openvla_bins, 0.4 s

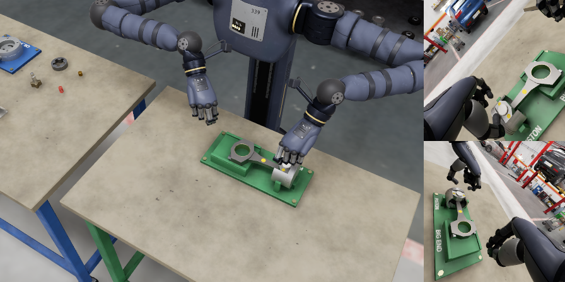R -4 -63 1253, 8 73 68, 28 64 -71, 0, tips 15 41 123, 24 50 125, 6 49 125, -10 41 60, -22 40 55. L 212 47 1205, 0 63 77, 74 -52 43, 20, tips 16 -22 106, 17 -71 107, 7 -44 74, -10 -40 66, -21 -39 59. Camera 1089, 0 -63 -78

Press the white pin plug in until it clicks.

190 167 127 121 99 80 0 128 128 128 128 128 128 128 128 128 128 128 128 128 128 128 128 128 128 128 128 128 60 128 128 128 128 128 128 128 128 128 128 128 128 128 128 128
